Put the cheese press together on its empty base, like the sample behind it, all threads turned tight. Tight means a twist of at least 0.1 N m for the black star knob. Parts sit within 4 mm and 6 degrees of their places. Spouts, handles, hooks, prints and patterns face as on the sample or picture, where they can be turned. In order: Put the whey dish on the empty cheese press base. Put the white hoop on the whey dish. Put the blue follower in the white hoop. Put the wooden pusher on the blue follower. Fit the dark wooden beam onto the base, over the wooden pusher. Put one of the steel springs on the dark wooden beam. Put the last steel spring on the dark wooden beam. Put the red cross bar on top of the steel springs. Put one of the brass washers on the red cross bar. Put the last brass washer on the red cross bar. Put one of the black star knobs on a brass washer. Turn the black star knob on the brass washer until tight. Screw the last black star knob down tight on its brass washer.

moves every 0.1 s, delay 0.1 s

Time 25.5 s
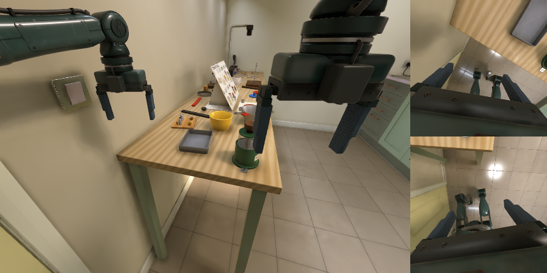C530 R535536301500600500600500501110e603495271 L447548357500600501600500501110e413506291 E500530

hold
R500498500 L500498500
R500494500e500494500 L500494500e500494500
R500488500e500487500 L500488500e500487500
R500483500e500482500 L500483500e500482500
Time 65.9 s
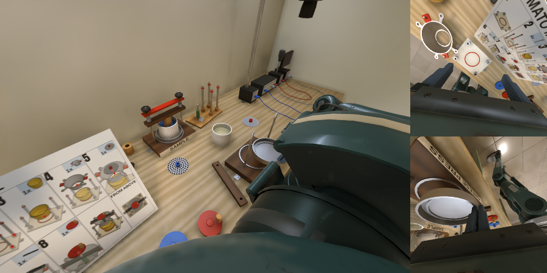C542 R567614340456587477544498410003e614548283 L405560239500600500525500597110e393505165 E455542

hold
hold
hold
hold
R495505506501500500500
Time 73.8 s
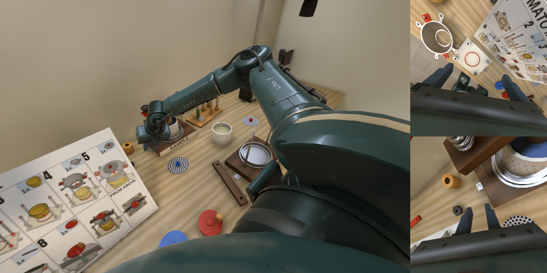C542 R440622364464591519583523550029e527537349 L405560240500600500525500597110e393505165 E455542

R473509499504494498500e471506495
R471506500504494497500e469504493
R471504502505493496500
R471500506506493496500
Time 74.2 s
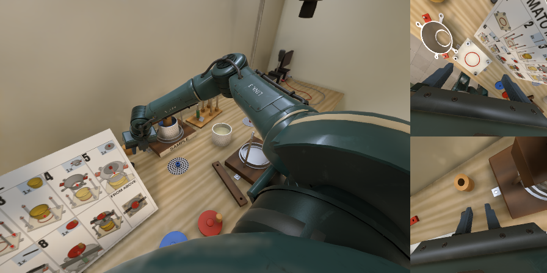C542 R427625364466592522579515559029e513540346 L405560239500600500525500597110e393505165 E455542

R472492513507493495500
R475486518508493494500
R482485517507495495500
R488488513505496497500
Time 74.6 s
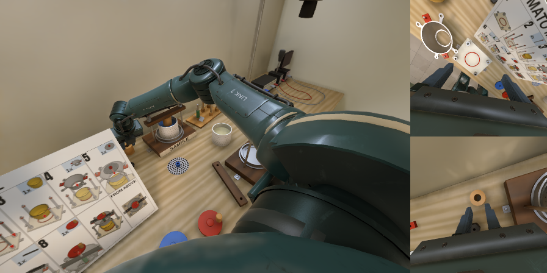C542 R417620370471592528573502568029e501541341 L405560239500600500525500597110e393505165 E455542

R494493507
hold
R500500500501500500500
hold
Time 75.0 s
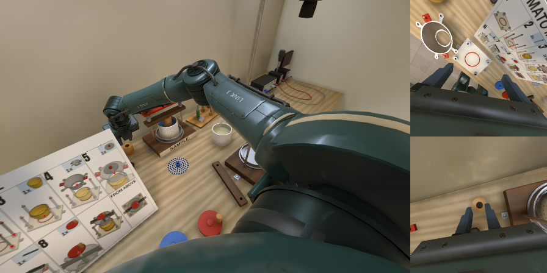C542 R415619372472591529572500569029e500541340 L405560239500600500525500597110e393505165 E455542

hold
R499504501500500500533
R499508502
R499511502499501500500
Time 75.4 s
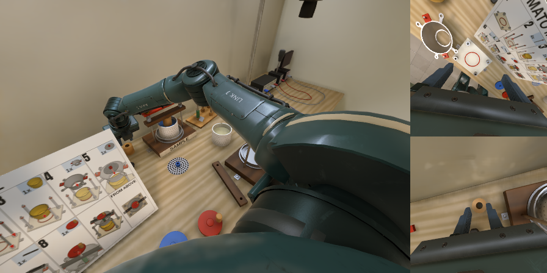C542 R415620372472591530572500569043e499542340 L405560239500600500525500597110e393505165 E455542

R499511503
R499513502
R498514502
R497515502
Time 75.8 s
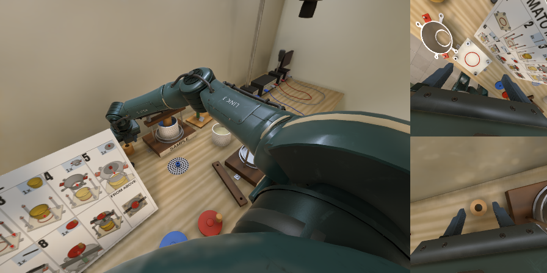C542 R414626373472591529573500569062e497546339 L405560239500600500525500597110e392505165 E455542

R497515502
R498514503
R499512502
R499507501
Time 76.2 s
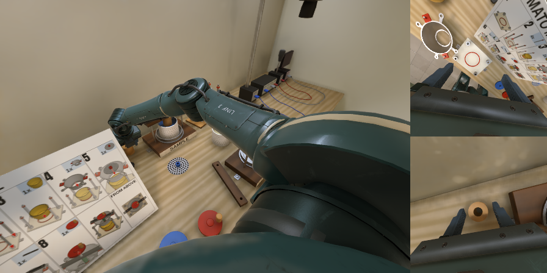C542 R414632374472591529573500569062e494551336 L405560239500600500525500597110e393505165 E455542

hold
R500500500
hold
R500500500500500500472
R500500499
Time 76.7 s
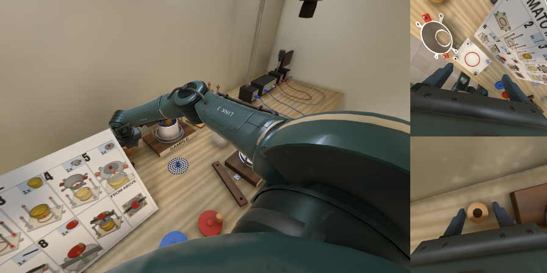C542 R413633374472591529573500569062e494551336 L405560239500600500525500597110e393505165 E455542

hold
hold
hold
hold
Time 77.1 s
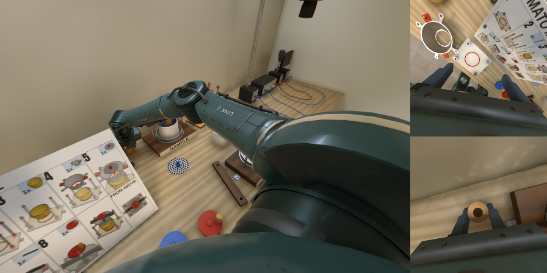C542 R413633374472591529573500569039e494551336 L405560239500600500525500597110e393505165 E455542

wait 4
R502490498
R503480496
R504475497
R505476495500499499500
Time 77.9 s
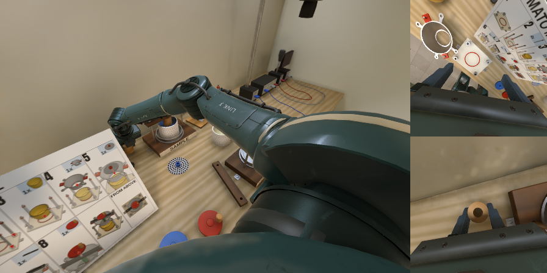C542 R414627373472591529573500569039e497546339 L405560239500600500525500597110e393505165 E455542

R504480492499495496500
R503486488497491492500
R503493485496488491500
R505497484496486491500
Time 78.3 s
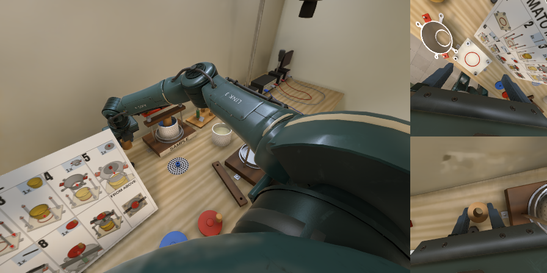C542 R416619369476594524566497575039e498542339 L405560239500600500525500597110e393505165 E455542

R512494483496486492500
R520489482496488495500
R528484484497492499500
R532482486498495501500e537478514
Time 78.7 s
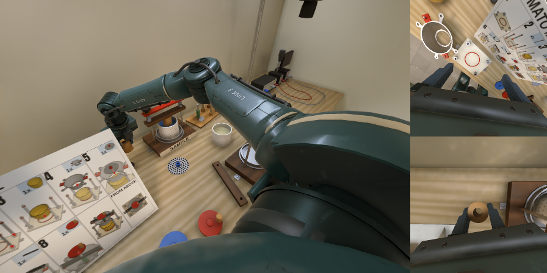C542 R423616361482597515550496587039e506537343 L405560239500600500525500597110e393505165 E455542

R534480487498497503500
R534480487498498504500
R534480488498499504500
R534480488499499504500
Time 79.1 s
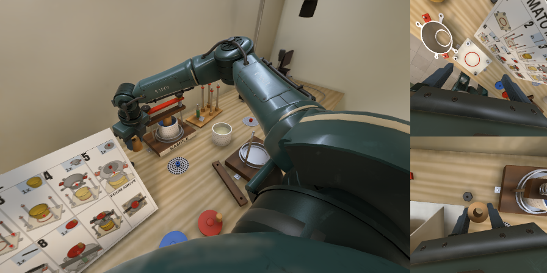C542 R437607356476596512545500589039e524529348 L405559239500600500525500597110e393505165 E455542

R534479488499500504500
R534478487498502503500
R533475485496504501500
R531473483496507500500
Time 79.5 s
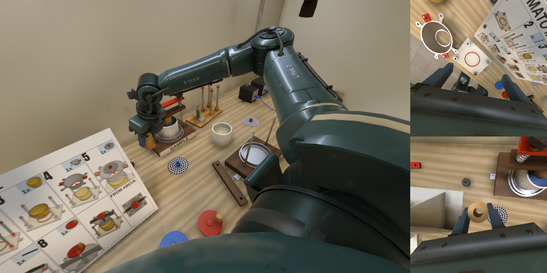C542 R452597350471595510546505588039e543525348 L405559239500600500525500597110e393505165 E455542

R530470482495510498500e528488494
R529468480494513496500
R527468480494515494500
R525469480494516493500
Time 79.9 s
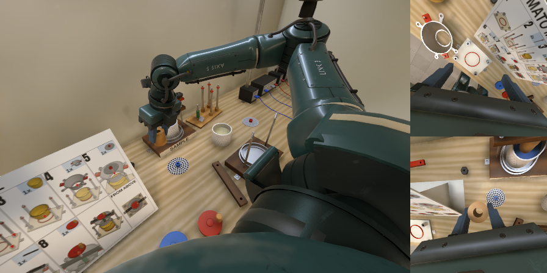C542 R465584342476597507560509579039e554521346 L405560239500600500525500597110e392505165 E455542

R523468481494517493500
R522468481494517493500
R522469481495517493500e505484493
R523469481496517492500
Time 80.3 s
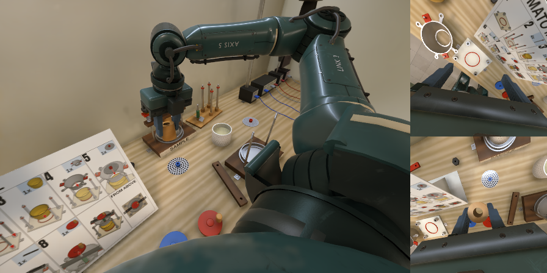C542 R476570333487599504579508561039e558516343 L405560239500600500525500597110e392505165 E455542

R522469481496516492500
R520471482497515493500
R516477486498513494500
R511484491498509496500
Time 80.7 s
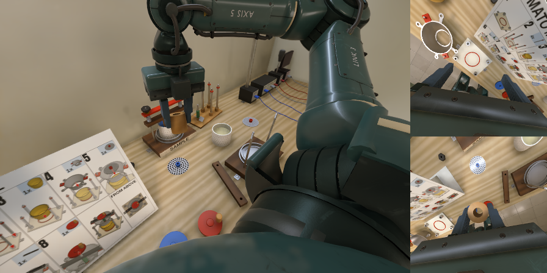C542 R485557325497600501591502541039e560511340 L405560239500600500525500597110e392505165 E455542

R505491496499505498500
R502497499
hold
hold
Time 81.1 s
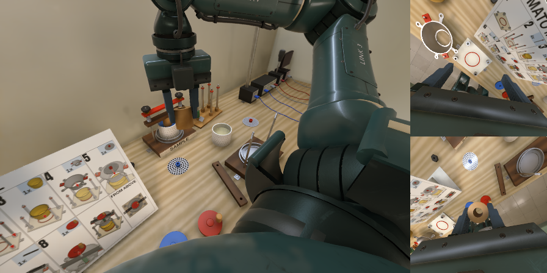C542 R487554323500600500594500535039e560510340 L405560239500600500525500597110e392505165 E455542

B499500500
B493496500
B483490500
B471484501
B461478501
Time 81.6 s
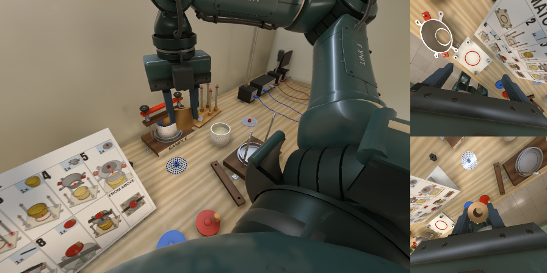C543 R488554323501600500594499535039e563510339 L405560239500600500525500597110e396505164 E455542

B453473500
B449471500
R501500500 B448470500
B449471501
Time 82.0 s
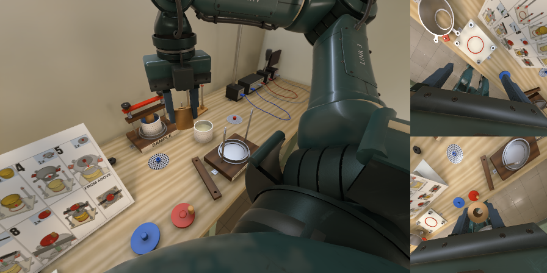C542 R487554323500600500594500535039e563510339 L405560239500600500525500597110e396505164 E455542

B454474501
B461478500
B471483500
B483490500
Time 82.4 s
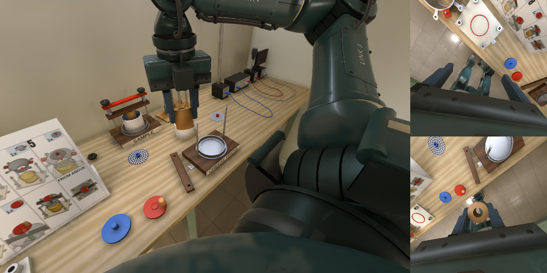C542 R487554323500600500594500535039e561510340 L405560239500600500525500597110e393505165 E455542

B494496500
B500498500
B502495500
B502490500
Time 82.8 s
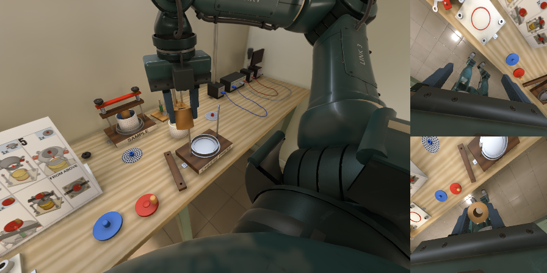C542 R487554323500600500594500535039e561510341 L405560240500600500525500597110e393505166 E455542

B502486500
B502482500
B503479500
B503476500
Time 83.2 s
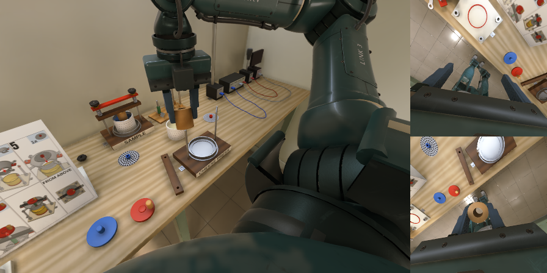C542 R487554323500600500594500535039e561510341 L405560240500600500525500597110e393505166 E455542

B504473500
B504470500
B505468500
B505467500
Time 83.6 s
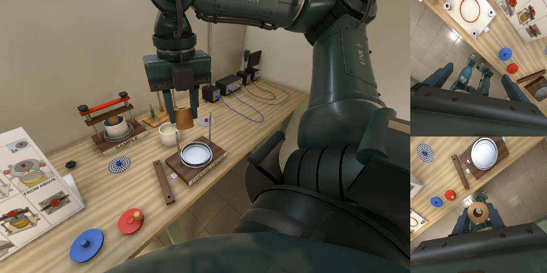C542 R487554323500600500594500535039e561510342 L405560239500600500525500597110e394505167 E455542

B505465500
B505464500
B506463500
B506462500
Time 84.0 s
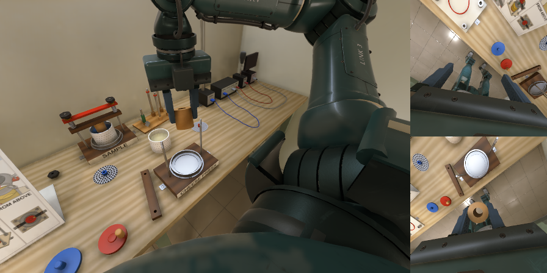C542 R487554323500600500594500535039e561510342 L405560239500600500525500597110e394505167 E455542

B506462500
B505463500
B505464500
B505465500
